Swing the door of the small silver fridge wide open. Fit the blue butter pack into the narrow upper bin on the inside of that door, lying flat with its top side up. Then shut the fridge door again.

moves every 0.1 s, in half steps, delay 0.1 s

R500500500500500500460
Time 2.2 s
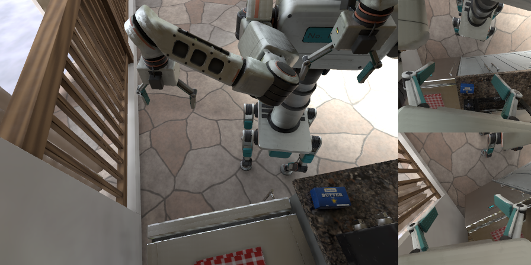C559 R468630356500600500599500485144e544601345 L588612357500600500599500486144e670562341

R480490483500496510460e496504499
R451474458500492524460e488524496
R422460434502488538460e475544494
R405450420503486547460e456564493
R400448413504484550460e449566495
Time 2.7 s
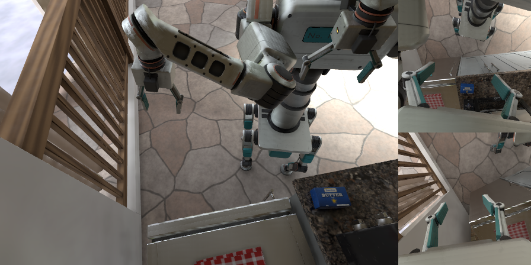C559 R460626350488599500599512489092e542603344 L588612357500600500599500486144e670562341

R398446412505484551467e442566498
R399446411505482551500e436568503
R403448413505482551500e425572508
R409454415505480551500e422576513
R417460416507478549500e424578517
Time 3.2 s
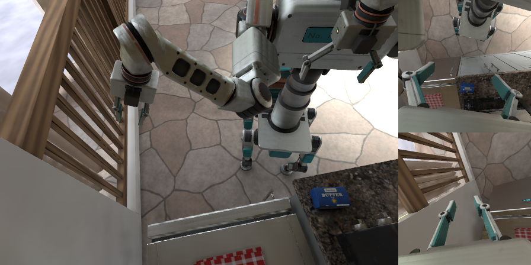C559 R441616333456590502590544501050e530615344 L588612357500600500599500486144e670562341

R434472421509474549500e437580519
R452484426509470546500
R475502435511466543500
R500518446512462538500
R526536457514458532500
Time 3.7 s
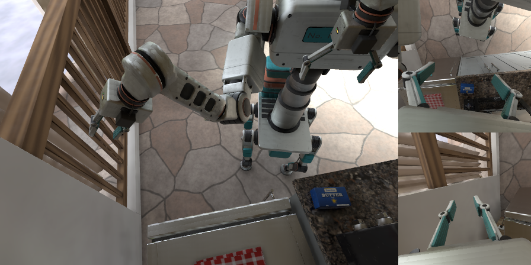C559 R430612319431573497571568520050e519629348 L588612357500600500599500486144e670562341

R549552469516456526500
R573568481516454522500
R589580493517454517500
R603590500518454516500e579626547
R610594505518454516500e575626561
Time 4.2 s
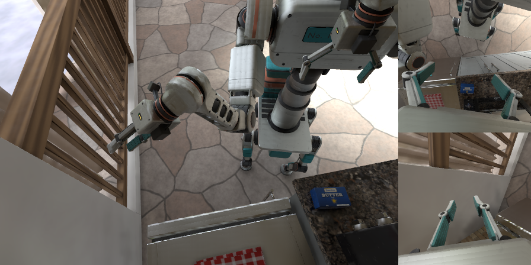C559 R442623314423561482549574545050e527652352 L588612357500600500599500486144e670562341

R616598507518454516500e572626574
R617598508518454516500e571622586
R616598510519456518500
R616598510519456521500
R617600508518456523500
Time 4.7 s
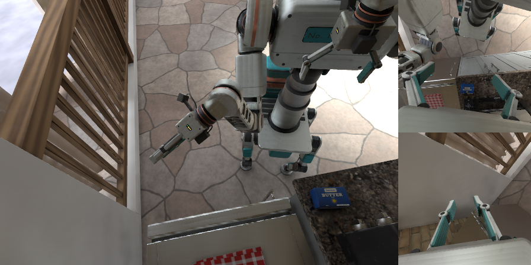C559 R464642315424555465522572566050e541676367 L588612357500600500599500486144e670562341

R617600508518458523500
R619600509517458524500
R619600509517460527500
R619600509517460532500
R617600508516460533500
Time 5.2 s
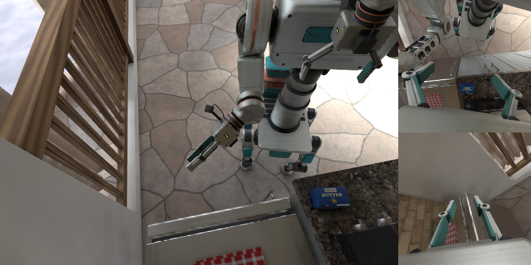C559 R487661317427547450490565576050e550697394 L588612357500600500599500486144e670562341

R617600508516462533500
R617598508514464535500e484534653
R619598509513466537500e483522640
R619598509514466539500
R619598509514466539500
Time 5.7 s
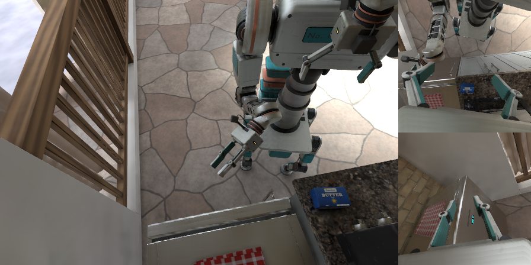C559 R510680318431535437458550575050e548706424 L588612357500600500599500486144e670562341

R616598510514466539500
R613594510513464537500
R609588512514462532500
R600580515515458528500
R593574515515454523500
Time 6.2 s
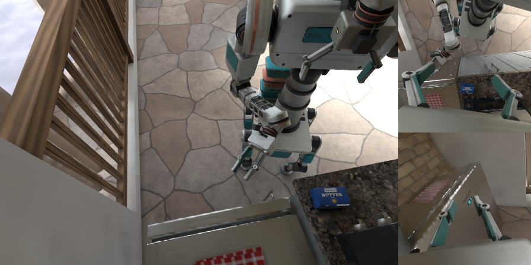C559 R532698320439525425431529566050e542707443 L588612357500600500599500486144e670562341

R584568516514452522500
R579562517513452519500
R573558518509450519500
R570554519504450518500
R569552517500450520500
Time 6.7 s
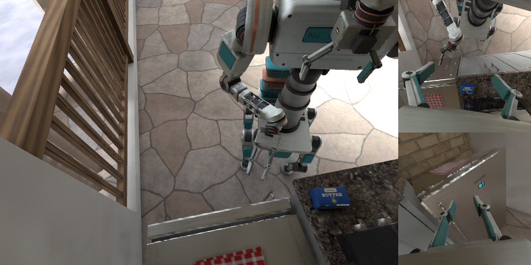C559 R548711323461524411410513542050e529705451 L588612357500600500599500486144e670562341

R569550517496450519500
R559546503494456518500
R546540481494466515500
R528534451495478511500
R513526423
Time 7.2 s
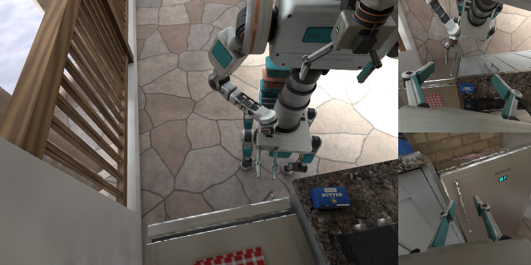C559 R560720322487518403401501514050e513701449 L588612357500600500599500486144e670562341

R502520405
R497516394
R494512412
R496506443
hold
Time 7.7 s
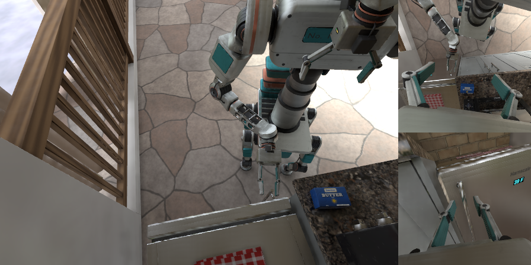C559 R560723306488517402401500512050e515703437 L588612357500600500599500486144e670562342

R500500493500498500460
R500500497500498500460
R500500500500500500460
hold
R500500500500500500468
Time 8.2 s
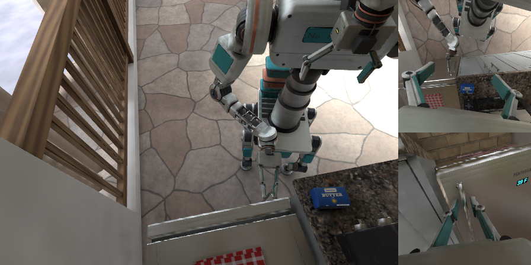C559 R560724304489517402401500511019e515703434 L588612357500600500599500486144e670562341

R502500501
hold
hold
hold
hold
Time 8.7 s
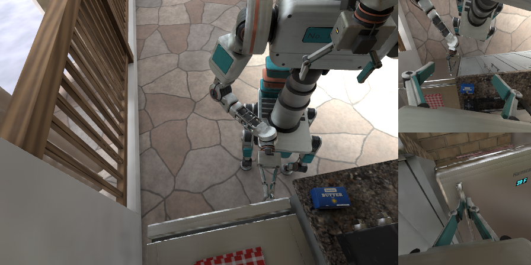C559 R560724304489517402401500511011e515703434 L588612357500600500599500486144e670562341

R501500506
R497500518500496500500
R493500537502492501500
R482500563503484500500
R471500592503480500500
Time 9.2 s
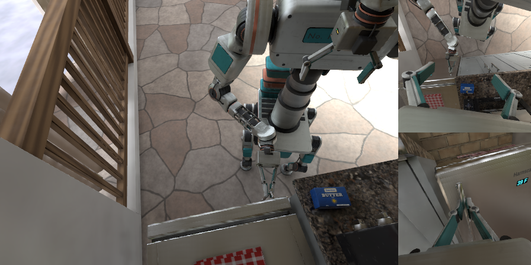C559 R559724306493517402400500508011e511702436 L588612357500600500599500486144e670562341

R455500621502474501500
R444500632502472501500
R438500628500470500500
R432500626502468501500
R425500626502468501500
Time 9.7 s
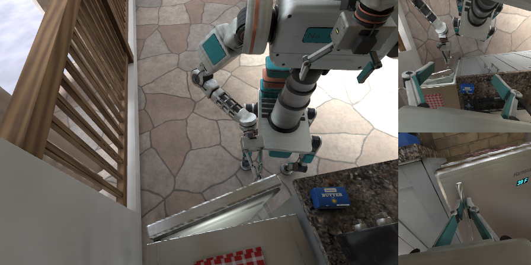C559 R550724327510517402400500490011e492691450 L588612357500600500599500486144e670562341

R417500623502468501500
R413500617502468501500
R407500613503468502500
R403500608503468502500
R398500604503468502500
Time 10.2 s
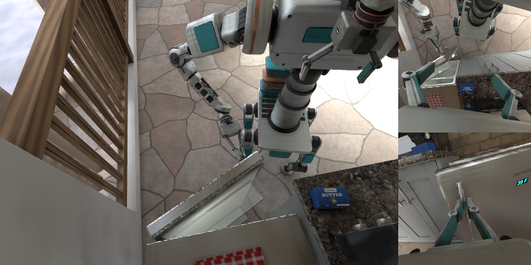C559 R532724353534516407406500465011e463657457 L588612357500600500599500486144e670562341

R392500600503468502500
R391500594502468501500
R397500581502472501500
R415500564502476501500
R444500541
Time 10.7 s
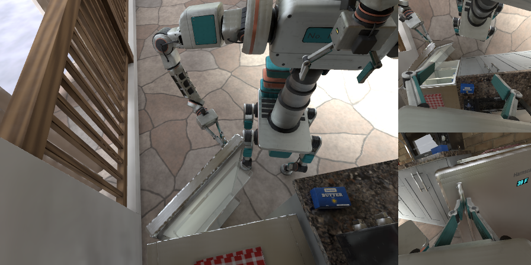C559 R513724369552516416415500447011e455638452 L588612357500600500599500486144e670562341

hold
R489500509
R497500505
hold
hold
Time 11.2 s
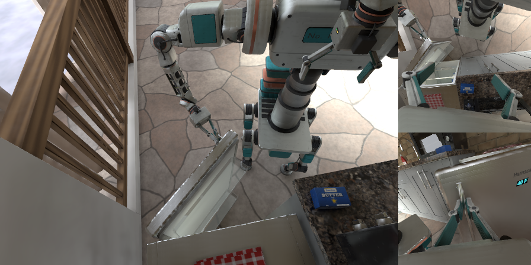C559 R508724373556516419418500443011e454634451 L588612357500600500599500486144e670562341

R500500503502500501539
hold
hold
R499500502
hold
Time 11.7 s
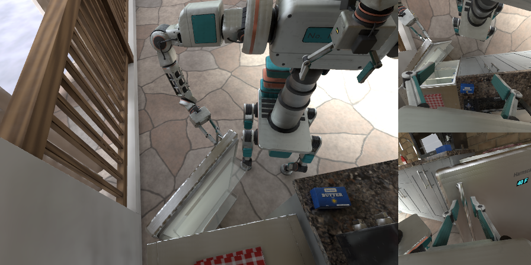C559 R508723373556517419418500443047e454634451 L588612357500600500599500486144e670562341

hold
R493498507
R467488536
R441474558500500503460
R433454545503498510460
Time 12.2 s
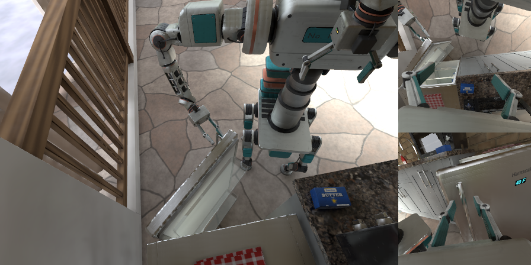C559 R506723376556517419418500443050e453633450 L588612357500600500599500486144e670562341

R444436506503498520460
R462430453507494532466
R477432415508492540500
R482434391509490546500
R485436383509488549500
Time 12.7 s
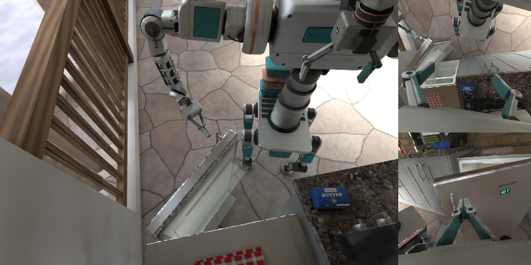C559 R496711373554530421420488441000e451612441 L588612357500600500599500486144e670562341

R485438383511486550500
R487438385511484550500
R486444392511486550500
R489450399508486550500
R491458410505488551500
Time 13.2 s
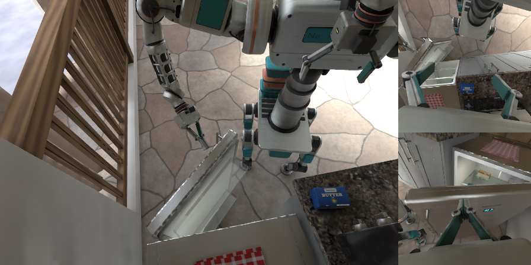C559 R493699348546554430436466431000e455587429 L588612357500600500599500486144e670562342

R493466421501490550500
R496474440500492542500
R496482458500494534500
R497488470500494527500
R496490475500496524500
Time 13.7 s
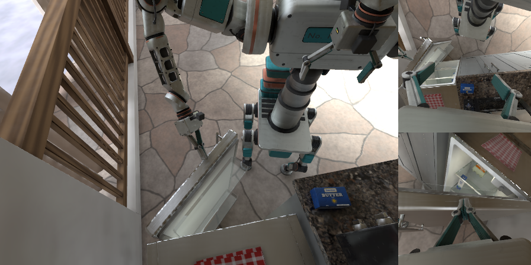C559 R492694337535566433450452428000e457583429 L588612357500600500599500486144e670562341

R500492473499494526500
R504490464498492533500
R504488454499490543500
R500486446498492550500
R495486445499492553500
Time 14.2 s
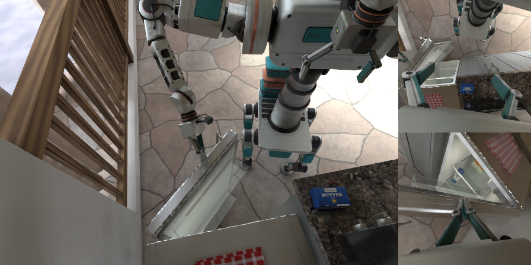C559 R493692330524571434465443426000e452601442 L588612357500600500599500486144e670562341

R494486447499492553500
R493488448502490553500
R496492448507490552500
R497494446513488551500
R498496444517488549500
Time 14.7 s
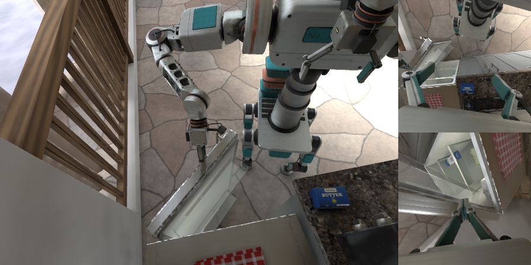C559 R492690320502577436492436423000e452630438 L588612357500600500599500486144e670562341

R498498444521486547500
R499500443526486546500
R498502442530486544500
R498506442534486539500
R498508442539486535500
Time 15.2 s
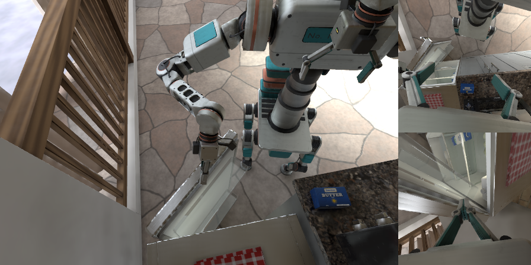C559 R492690309484584448517450415000e460652417 L588612357500600500599500486144e670562342

R496510443542486530500
R496510443545486527500
R495512445546486525500
R497516446545486523500
R496522448546486521500
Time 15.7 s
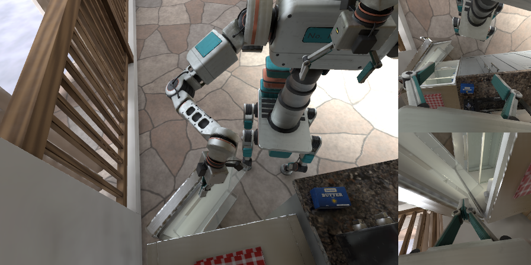C559 R491692298471591471532481407000e471654391 L588612357500600500599500486144e670562342

R493536448546486518500
R489558453546486515500
R484586467539488514500
R479614488527492510500
R470620511
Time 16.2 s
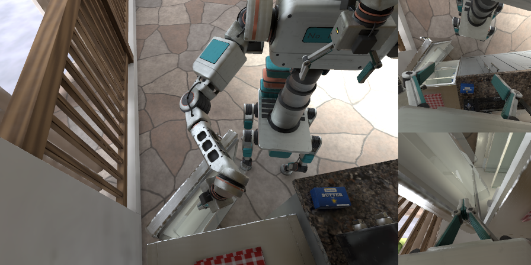C559 R489702289462592497541514410000e487652371 L588612357500600500599500486144e670562342

R456602535504498505500
R444570551499498509500
R434538561498498513500
R432516567499496522500
R427506571500496527500
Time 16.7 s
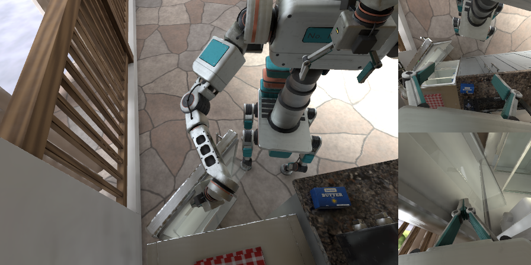C559 R480718295457590499542519411000e486658376 L588612357500600500599500486144e670562341

R411506579504496535500
R398504580502498538500
R397504569504496540500
R400502557504496540500
R401502545504496540500
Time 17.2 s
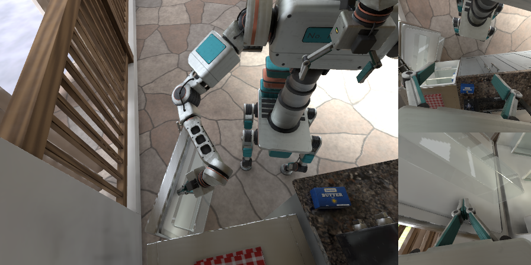C559 R464719309438578498539529413000e477660388 L588612357500600500599500486144e670562341

R398502535502496538500e475492531
R398500525503496537500e479490522
R406500518504498532500
R420498512503498527500
R442500505502498518500
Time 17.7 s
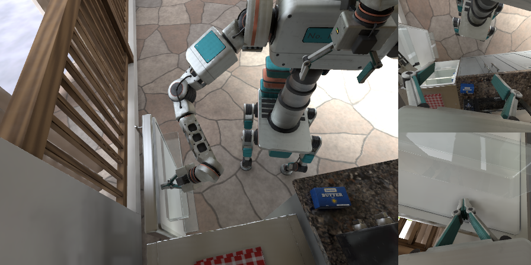C559 R446719315421561498533540415000e473659394 L588612357500600500599500486144e670562341

R464500502501498513500
R480500500
hold
hold
hold
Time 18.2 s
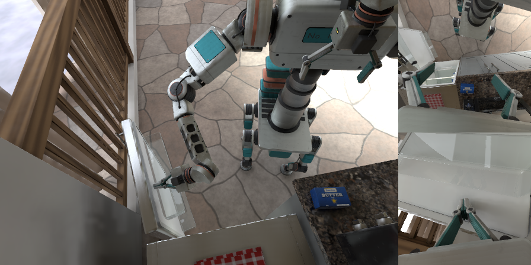C559 R440719315416555497531543415000e472659394 L588612357500600500599500486144e670562341

hold
R539478508498498499515 L517478517493500503500
R576456515497496498540 L534456532485500504500
R603444507486490492540e490500520 L551436549478500506500
R606444490477482488540 L554434551477500508500
